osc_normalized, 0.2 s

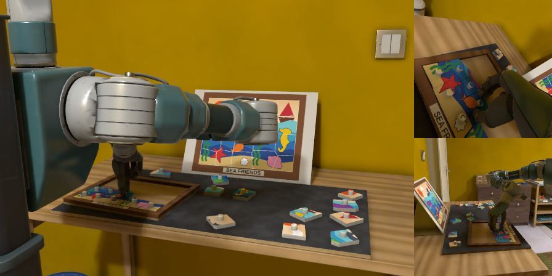R 412 57 40, 0 0 -100, 90 43 0, 25, tips 15 27 125, 24 67 125, 7 67 125, -10 40 64, -22 39 59. Base. Camera -539 -505 432, 92 31 -23, 31 -95 -2

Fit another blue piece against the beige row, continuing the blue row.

[0.004, -0.001, 0.033, 0.001, 0.001, 0.007, 0.47, 0.000, 0.000, 0.000, 0.000, 0.000, 0.000, 0.000, 0.000, 0.000, 0.000, 0.000, 0.006, 0.000, 0.000, 0.000, 0.000, 0.000, 0.000]
